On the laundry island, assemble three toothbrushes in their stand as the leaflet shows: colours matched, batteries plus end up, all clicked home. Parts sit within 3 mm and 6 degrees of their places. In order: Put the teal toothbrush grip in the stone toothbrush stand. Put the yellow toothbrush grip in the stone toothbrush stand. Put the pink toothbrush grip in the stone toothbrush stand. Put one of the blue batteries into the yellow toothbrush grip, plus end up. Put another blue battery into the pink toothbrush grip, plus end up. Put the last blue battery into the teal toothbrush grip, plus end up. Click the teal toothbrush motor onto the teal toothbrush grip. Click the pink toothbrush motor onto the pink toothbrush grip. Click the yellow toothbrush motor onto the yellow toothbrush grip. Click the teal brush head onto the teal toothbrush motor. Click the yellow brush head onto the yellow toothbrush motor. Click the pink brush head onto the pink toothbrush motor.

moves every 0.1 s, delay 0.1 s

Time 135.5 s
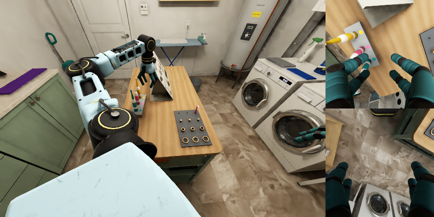C546 R619578280500600500449500586112t519434631i519566631m481566631r481434631e594534208 L483596394495600501591505458040t519528631i519472631m481472631r481528631e433550337 E559545

L560523468499495498500
L562523471499495498500
L563523474499495498500
L564523478500495498500
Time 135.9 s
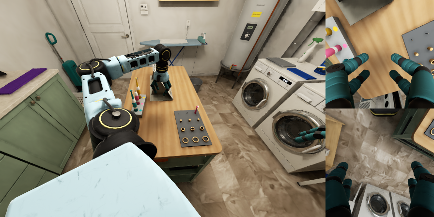C546 R619578280500600500449500586112t519434631i519566631m481566631r481434631e594534208 L503604385497600500593503464040t519528631i519472631m481472631r481528631e441552342 E559545

L564523482500495498500
L565522485500494498500
L566522488500494498500
L566522490501495498500
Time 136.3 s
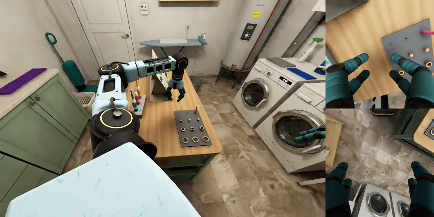C546 R619578280500600500449500586112t519434631i519566631m481566631r481434631e594534208 L524611380498600499595502470040t519528631i519472631m481472631r481528631e456558348 E559545

L567523492501495498500e559515508
L566523493501495498500
L564525494501495499500
L555532494501496499500
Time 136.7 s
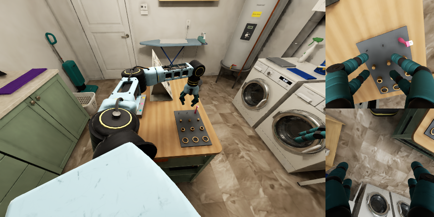C546 R619578280500600500449500586112t519434631i519566631m481566631r481434631e594534208 L546620378499600499597501475040t519528631i519472631m481472631r481528631e475563350 E559545

L544539495501497499500
L527544497
L512544498
L503537499
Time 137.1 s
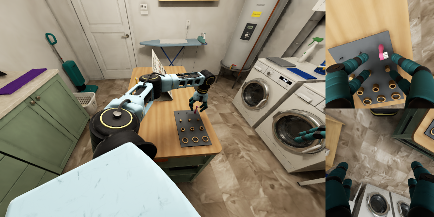C546 R619578280500600500449500586112t519434631i519566631m481566631r481434631e594534208 L558633377499600499598501478040t519528631i519472631m481472631r481528631e488569347 E559545

L499528499
L499516499
hold
hold
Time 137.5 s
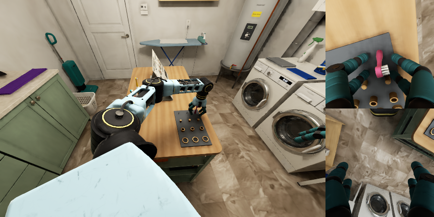C546 R619578280500600500449500586112t519434631i519566631m481566631r481434631e594534208 L558641377500600499598500478040t519528631i519472631m481472631r481528631e489572346 E559545

hold
hold
L499499499501499500500t500489500i500511500m500512500r500488500
L499499499501498500500
L499499499500499500500t500489500i500511500m500512500r500488500
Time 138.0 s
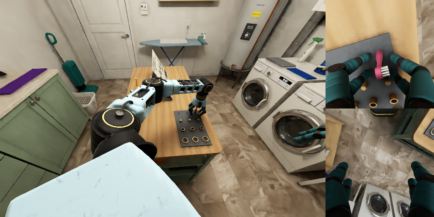C546 R619578280500600500449500586112t519434631i519566631m481566631r481434631e594534208 L558641377500600500598500479025t519520631i519479631m481479631r481520631e489572346 E559545

Lt500493500i500508500m500505500r500495500
L499499498500501500500t500494498i500509497m500510497r500491497
Lt500496500i500503500m500505500r500496500
L499498498i500503501r500497501
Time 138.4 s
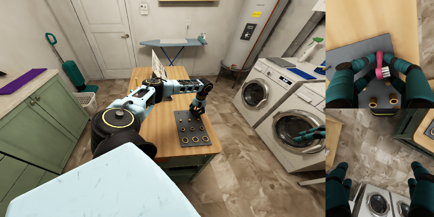C546 R619578280500600500449500586112t519434631i519566631m481566631r481434631e594534208 L558641377500600500598500479010t519513630i519487630m481489630r481511630e488572346 E559545

L499495499t500494497i500510496m500509496r500491496
L499489499t500486493i500523489m500520489r500480489
L498480499t500485492i500524486m500521487r500479487
L492467499t500487494i500521489m500515491r500485491
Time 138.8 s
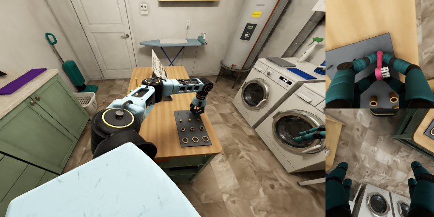C546 R619578280500600500449500586112t519434631i519566631m481566631r481434631e594534208 L558638377500600500598500478007t519511629i519488630m481495628r481506628e488571347 E559545

L484455501t500487494i500521489m500515492r500485492e481481507
L470450504500501500500
L457452506500502500500
L445460508
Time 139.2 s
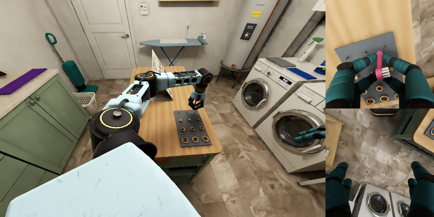C546 R619578280500600500449500586112t519434631i519566631m481566631r481434631e594534208 L550623379500600501597500478006t519511629i519489630m481495628r481506628e478565350 E559545

L439467509499502500500
L435473510499502501500
L434475510499502501500
L433476510499502501500
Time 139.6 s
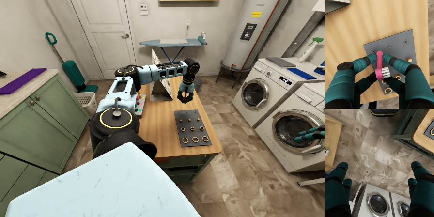C546 R619578280500600500449500586112t519434631i519566631m481566631r481434631e594534208 L530614382501600501597500475006t519511629i519489630m481495628r481506628e460559349 E559545

L433477510499502501500
L432477510500502500500
L432477511500502500500
L432477510500502501500
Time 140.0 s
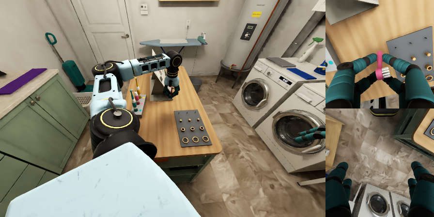C546 R619578280500600500449500586112t519434631i519566631m481566631r481434631e594534208 L508606386501600501596499473006t519511629i519489630m481495628r481506628e443553343 E559545

L433477510499503501500
L434477510e468490478
L434477511500502500500e471494478
L433478511500502500500e474494478
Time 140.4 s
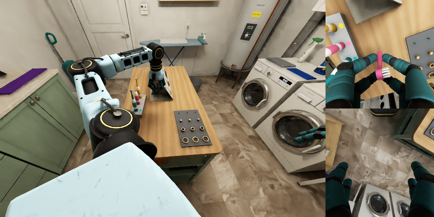C546 R619578280500600500449500586112t519434631i519566631m481566631r481434631e594534208 L486599390501600501596499470006t519511629i519489630m481495628r481506628e431549336 E559545

L433479510500502501500
L433483510500502501500
L435489509500502501500
L444502508
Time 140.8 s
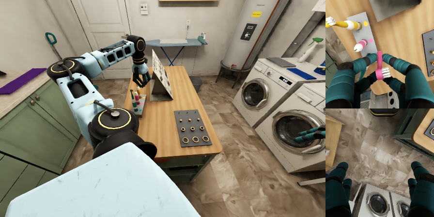C546 R619577280500600500449500586112t519434631i519566631m481566631r481434631e594534208 L464593394501600500595499468006t519511629i519489630m481495628r481506628e424546329 E559545

L456514506500502501500
L472521503
L485520501
L494513499
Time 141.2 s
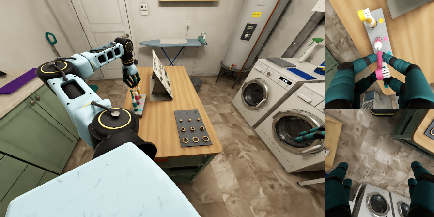C546 R619578280500600500449500586112t519434631i519566631m481566631r481434631e595534208 L453599396500600500594500467006t519511629i519489630m481495628r481506628e422546326 E559545

Lt500490496i500518491m500511494r500489494
Lt500494498i500511495m500505498r500495498
Lt500496499i500509496m500503499r500497499
Li500509497m500503499
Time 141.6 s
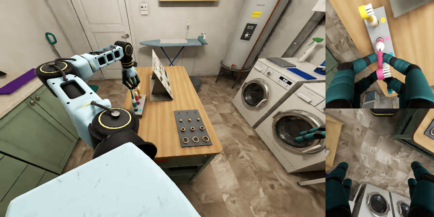C546 R619578280500600500449500586112t519434631i519566631m481566631r481434631e594534208 L452600396500600500594500466007t519512630i519488630m481494628r481506628e421546325 E559545

hold
L500502499500500499500t500492497i500513494m500508496r500492496
L500505500499500498500t500491497i500515494m500509496r500491496
L500509500498500497500t500490496i500515493r500490495
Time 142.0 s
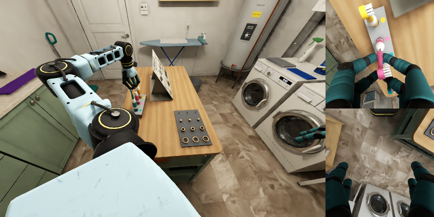C546 R619578280500600500449500586112t519434631i519566631m481566631r481434631e594534208 L452601396501600500594499466007t519512630i519489630m481494628r481506628e421546326 E559545

L500511500
L500513499m500509495
L500514498
L500513498
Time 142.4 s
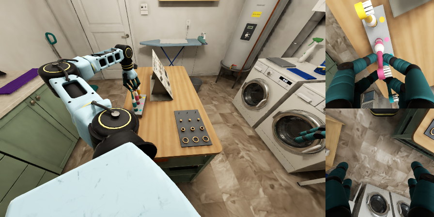C546 R619578280500600500449500586112t519434631i519566631m481566631r481434631e594534208 L452605397503600498594497467007t519511630i519489630m481494628r481506628e422547326 E559545

L499514498t500489496i500517492m500511495r500489495
L500513499t500487495i500520490m500514493r500486493
L499513499t500485493i500523487m500517490r500483490
L500512499t500483492i500526486m500520488r500480488
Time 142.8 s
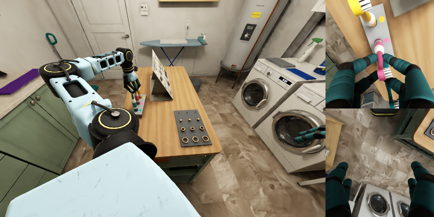C545 R619578280500600500449500586112t519434631i519566631m481566631r481434631e594534209 L452608397503600499594497467006t519511630i519489630m481495628r481506628e422547327 E559545

Lt500481490i500528483m500523485r500477485
L499503499t500479489i500531481m500525483r500474483
L498496500
L498494500
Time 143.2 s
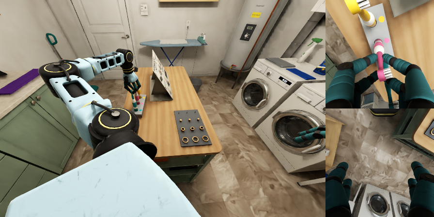C545 R619578280500600500449500586112t519434631i519566631m481566631r481434631e594534210 L452608397503600499594497466005t519511629i519489629m481495628r481505628e421547327 E559545

L499497500r500475483
L500499498t500481491i500528484m500522486r500478486
Lt500487495i500520490m500515492r500486492
L500500497t500491497i500514494m500508496r500492496
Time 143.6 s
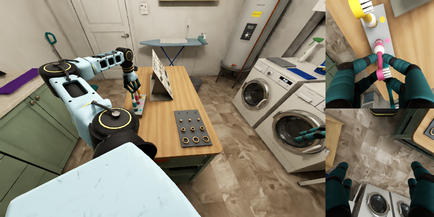C546 R619577280500600500449500586112t519434631i519566631m481566631r481434631e594534208 L452608396503600498594497466006t519511630i519489630m481495628r481505628e422547326 E559545

hold
hold
L500500499500499500500t500493497i500511495m500507497r500493497
Lt500498499i500504499m500502499r500498499
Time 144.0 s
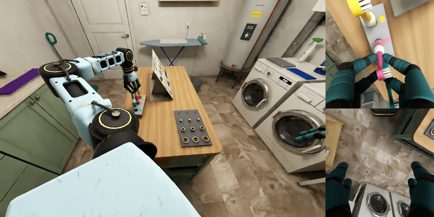C546 R619578280500600500449500586112t519434631i519566631m481566631r481434631e594534208 L452608397503600498594497467007t519511630i519488630m481494628r481506628e422547326 E559545

Lt500501500i500499500m500499500r500501500
L499500499500501500500t500503500i500497500m500497500r500503500
L499499499t500505500i500495500m500495500r500505500
L499497499t500518500i500482500m500481501r500519501
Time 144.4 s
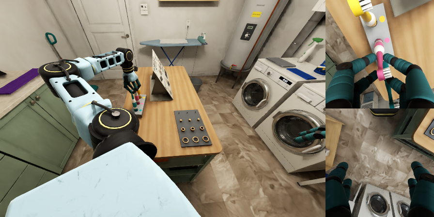C546 R619578280500600500449500586112t519434631i519566631m481566631r481434631e594534208 L452608397503600498594497467013t519515630i519485630m481491629r481509629e422547326 E559545

L500491498t500524500i500476500m500472502r500527502
L500484498t500519501i500481501m500476502r500524502e500502500
L500471498i500489500m500485501e501502502
L500459499m500493500r500507500
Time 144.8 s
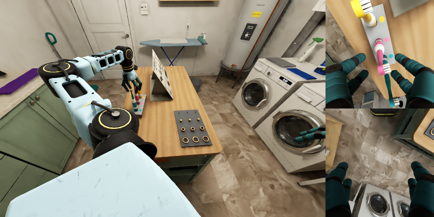C546 R619577280500600500449500586112t519434631i519566631m481566631r481434631e594534208 L452603396503600498594497466057t519538631i519464631m481466631r481534631e422547326 E559545

L500449501r500504500
L500444503500500501500m500498500r500502500
L501442506501500501500
L501443508501500502500
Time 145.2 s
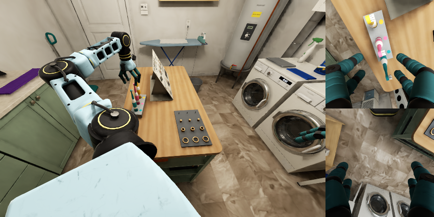C546 R619578280500600500449500586112t519434631i519566631m481566631r481434631e594534208 L452586398502600499594497466060t519538632i519462631m481463631r481538631e424546328 E559545

L502450508e519493517
L501458507501500502500e518492515
L501469505e515492512
L501478503e512495510
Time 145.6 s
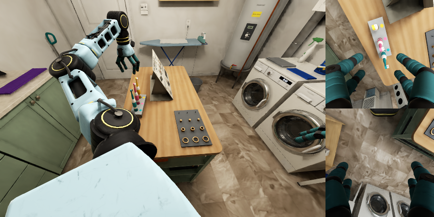C546 R619577280500600500449500586112t519434631i519566631m481566631r481434631e594534208 L453571401501600500594499466060t519538632i519462631m481462631r481538631e429543333 E559545

L500487501e508497506
hold
hold
L500499498
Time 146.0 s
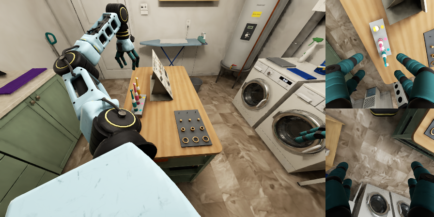C546 R619577280500600500449500586112t519434631i519566631m481566631r481434631e594534208 L453568402500600500594500466060t519538632i519462631m481462631r481538631e431542334 E559545

hold
hold
hold
hold
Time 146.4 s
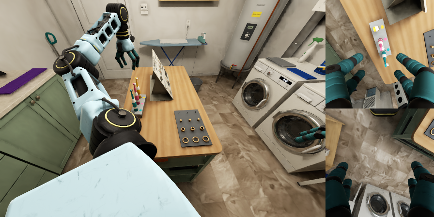C546 R619577280500600500449500586112t519434631i519566631m481566631r481434631e594534208 L453568401500600500594500466060t519538632i519462631m481462631r481538631e430542334 E559545

hold
hold
hold
hold
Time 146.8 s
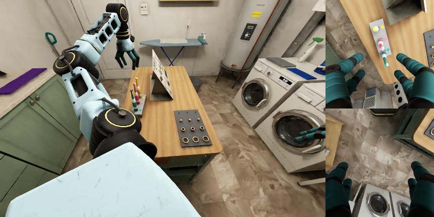C546 R619577280500600500449500586112t519434631i519566631m481566631r481434631e594534208 L453568401500600500594500466060t519538632i519462631m481462631r481538631e430542334 E559545

done
